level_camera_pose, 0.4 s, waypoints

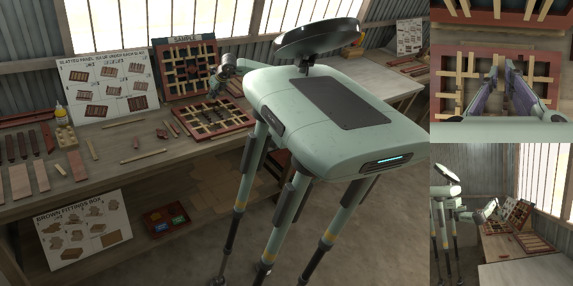R 64 771 1332, -24 91 34, 82 1 57, 13. Base. Camera 861, 7 63 77, 99 -11 0
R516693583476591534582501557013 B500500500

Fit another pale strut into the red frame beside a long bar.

R524697593478591536585500553000 B499500500
